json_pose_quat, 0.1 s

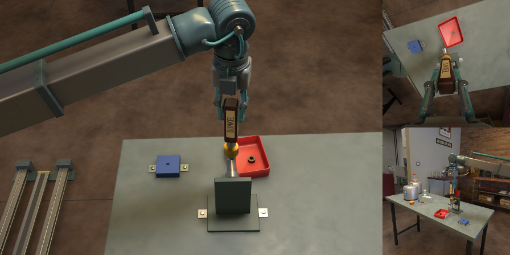R 679 586 255, 0 0 -100, 96 28 0, 28. Base. Camera 973 -19 919, -38 58 -72, 87 49 -7
{"arm": {"position": [0.679, 0.586, 0.255], "rotation": [0.000, 0.599, 0.801, -0.002], "gripper": 0.028}, "base": [0.000, 0.000, 0.000]}

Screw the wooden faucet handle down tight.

{"arm": {"position": [0.679, 0.585, 0.255], "rotation": [0.000, 0.633, 0.774, -0.002], "gripper": 0.064}}
